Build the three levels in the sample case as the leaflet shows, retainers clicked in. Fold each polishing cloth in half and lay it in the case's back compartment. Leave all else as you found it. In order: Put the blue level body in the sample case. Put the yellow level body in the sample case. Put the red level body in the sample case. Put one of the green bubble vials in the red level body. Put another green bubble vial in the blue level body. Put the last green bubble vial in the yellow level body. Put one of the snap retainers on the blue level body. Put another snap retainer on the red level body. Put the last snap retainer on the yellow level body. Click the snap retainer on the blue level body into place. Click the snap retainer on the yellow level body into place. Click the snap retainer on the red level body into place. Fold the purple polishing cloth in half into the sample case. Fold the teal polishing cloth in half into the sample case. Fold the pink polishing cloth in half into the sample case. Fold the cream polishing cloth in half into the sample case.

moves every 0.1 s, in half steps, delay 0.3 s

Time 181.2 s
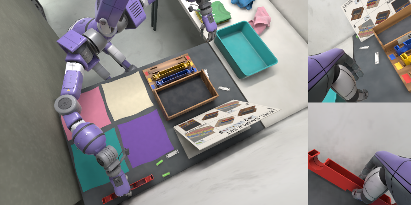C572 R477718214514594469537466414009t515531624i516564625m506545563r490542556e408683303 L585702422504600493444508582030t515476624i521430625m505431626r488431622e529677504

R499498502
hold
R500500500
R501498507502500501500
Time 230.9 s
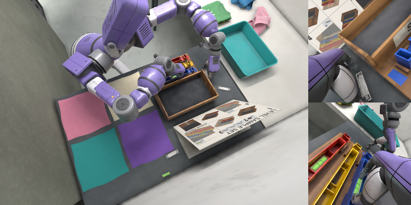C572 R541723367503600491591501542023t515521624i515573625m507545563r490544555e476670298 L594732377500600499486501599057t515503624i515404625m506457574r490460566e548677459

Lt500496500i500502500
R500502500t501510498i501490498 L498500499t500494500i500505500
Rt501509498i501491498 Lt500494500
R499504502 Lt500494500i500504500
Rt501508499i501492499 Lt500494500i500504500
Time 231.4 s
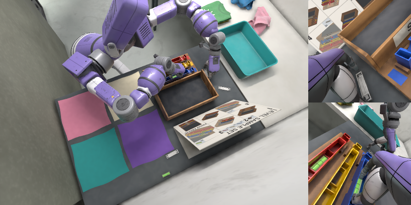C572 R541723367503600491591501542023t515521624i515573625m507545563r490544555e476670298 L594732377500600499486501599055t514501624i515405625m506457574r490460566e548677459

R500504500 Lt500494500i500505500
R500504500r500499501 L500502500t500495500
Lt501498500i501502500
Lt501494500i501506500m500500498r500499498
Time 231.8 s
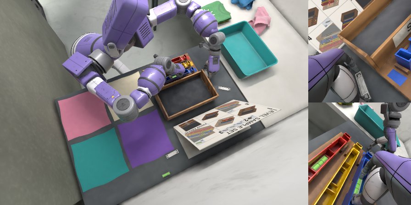C572 R541724367503600491591501542024t515520624i515573625m507545563r490544555e477670298 L594732377500600499486501599045t514494624i515410625m506457574r490460566e548677460

Rt500508499i500493499m500499501 Lt501493500i501507500m500500497r500500497
Rr500500501 Lt500491500i500508500m500500497
Li500508500m500500497r500500497
Lt500491500m500500497r500500497
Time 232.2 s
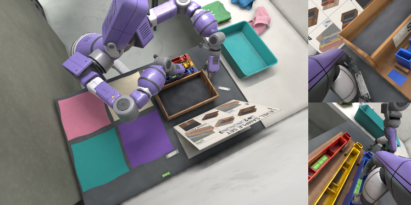C572 R541724367503600491591501542024t515520624i515573626m507545563r490543556e477671298 L594732377500600499486501599043t515492624i515411625m506457574r490460566e548677460

Lt501491500i501507500m500500497
Lt501492500i501506500m500500497r500500497
Rt500506499i501494499
Rt500502500i500498500 Lm500500497r500499498
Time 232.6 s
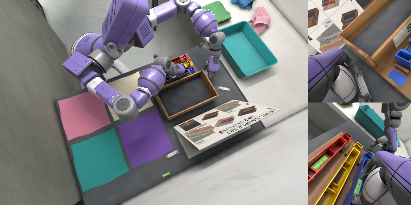C572 R541724367503600491591501542023t515520624i515573626m507544564r490543557e477671298 L594731377500600499486501599034t514486624i515418625m506456569r490460561e548677460

Rt500499500i500501500
Rt500499500i500501500
Rt500498500i500502500 Lm500499499r500499499
Rt500498500i500503500
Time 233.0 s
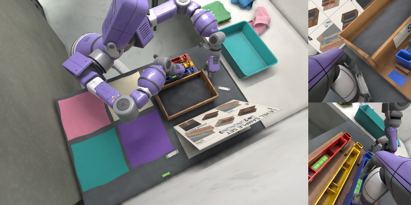C572 R541724367503600491591501542024t515520625i515574626m507544564r490543557e477671298 L594731377500600499486501599033t515486624i515418625m506456566r490459559e548677459

Rt500497500i500504500
Rt500497500i500503500
Rt500496500
Ri500503500
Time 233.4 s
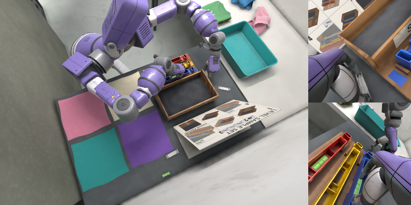C572 R541724367503600491591501542027t515518625i514576626m507544564r490543557e477671298 L594731377500600499486501599034t515486624i515418625m506456565r490458558e548677459

Rt500495500i500504500
Rt500495500
Rt500495500i500505500
Rt500494500
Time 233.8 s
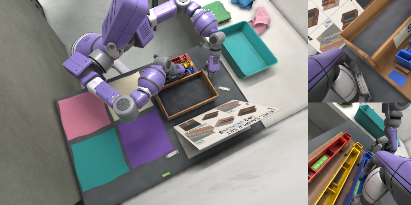C572 R541724367503600491591501542027t515518624i515576625m507544564r490543557e477671298 L594731377500600499486501599034t515486624i515418625m506456565r490458558e548677459

Ri500506500
hold
Rt499493500i499507500
hold
Ri499508500
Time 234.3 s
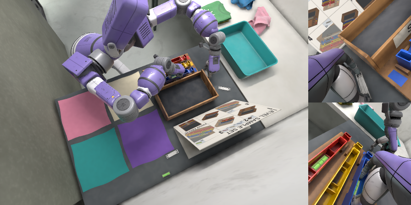C572 R541724367503600491591501542028t515517624i515576625m507544564r490543557e477671298 L594731377500600499486501599034t515486624i515418625m506456565r490458558e548677459

Rt500492500
R502498501i500509500e496492498
R502484501t500491501e497484503 L501506503t500497500i500504500m500500502r500500501
R501464498i500509501 L501506507t500501500i500501500m500500506r500501505
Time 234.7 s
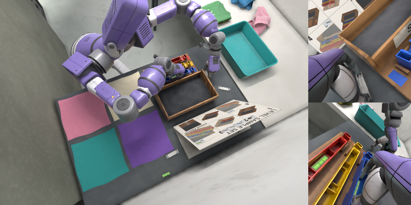C572 R541724367503600491591501542028t515517624i515576625m507544564r490543557e477671298 L594731377500600499486501599034t515486624i515418625m506456565r490458558e548677459

R497442492t500497500i500504500m500499510r500497509 L504504511t500504500i500499500m500502508r500502507
R492426483t500508500i500492500r500498508 L505504513t500505500m500501508r500502507
R480430456t501513499i501487499m500500504r500499504 L506504516t500506500
R467444429t500504500i500498500m500501503r500500503e438484452 L506504516t500504500r500500502
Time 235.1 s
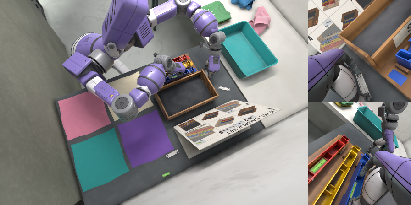C572 R541717367503600491591501542040t515509625i515585626m507544566r490542559e475666298 L595731378500600499486501599034t515485624i515416625m506456570r490459562e548677460

R460466406i500499500e422496438 L508504517t500503500
R458484401t500497500i500502500e418512437 L508502517500500500500t500500499
R456494399t500499500e417522440 L506502516t500499500i500503500
R455494396e415522448 L505502513
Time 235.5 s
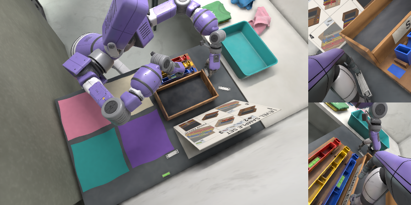C572 R535706354504600491591500542028t515517624i515578625m507544573r490540566e464663290 L596731381500600499486501599040t515491624i515415625m506457575r490460566e548678461

R456494399e413524454 L504498506i500503500
R458494399e416526462 L501492503
R462498396496500498500e421526471 L500484500i500502501
R470502398493500497500e429522478 L500478500i499500500
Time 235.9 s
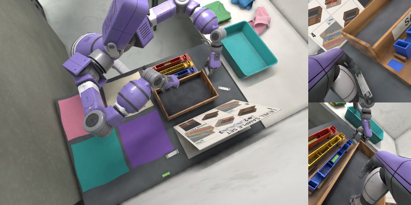C572 R526704333504600492591500542029t515516624i515577625m507544574r490540566e446668278 L597731383500600499486501599039t515490624i515416625m506457575r490460566e547679463

R476506394487502494500 L500476500i500499500
R480510395485502496500 L501476498
R480512394483502495500 L500478500
R481510392483502493500 L500482500
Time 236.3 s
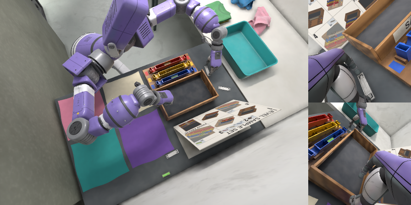C572 R519704312506599487591500541029t515516624i515577625m507544574r490540566e430673273 L597727383500600499486501599038t515490624i515418625m506457575r490460566e547677463

R482510394483502493500e451518497 L500490500
R482510394483502493500e457512499
R484512395483502493500
R486514396485502494500
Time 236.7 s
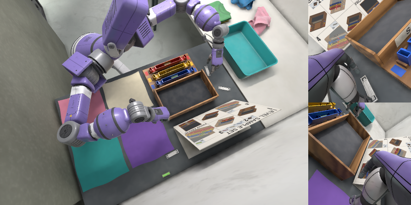C572 R515706289511596476592500540029t515516624i515577625m507544574r490540566e420678272 L597724383500600499486501599038t515490624i515417625m506457575r490460566e547676462

R499524397487500494500
R512530396487500494500
R523536401487500494500
R528538405489500495500e523514497
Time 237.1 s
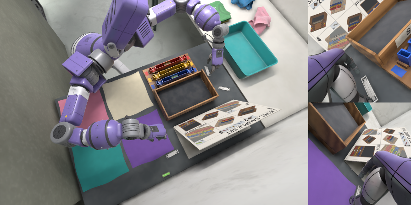C572 R512709269514593467592500539029t515516624i515577625m507544574r490540566e414680272 L597723383500600499486501599038t515490624i515417625m506457575r490460566e547676462

R529540406489500495500e529510497
R527536412489502495500
R523530425491502496500
R519526441493500497500
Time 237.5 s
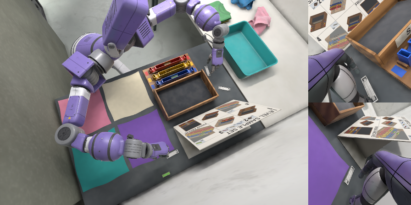C572 R518717246518589459592500540029t515516624i515577625m507544574r490540566e418685271 L597724383500600499486501599038t515490624i515417625m506457575r490460566e547677462

R513516460
R509510473496500498500
R504504486 L500500500
R502502496
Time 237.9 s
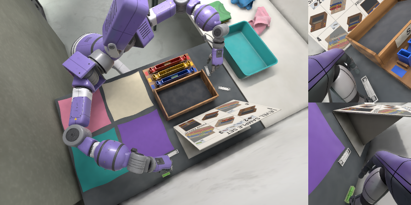C572 R522723233519587455592500540029t515516624i515577625m507544574r490540566e424688271 L597724383500600499486501599038t515490624i515417625m506457575r490460566e547677462

hold
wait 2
Lt500502500i500496500
Lt500509501i500489501
Lt500517500i500482500
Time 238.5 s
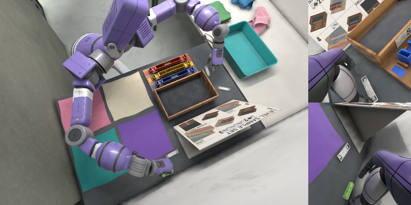C572 R522723231520587454592500539029t515516624i515577625m507544574r490540566e425688271 L597724383500600499486501599038t515490624i515417625m506457575r490460566e547677462

Lt500519498i500482498
Lt500514498
hold
hold
hold
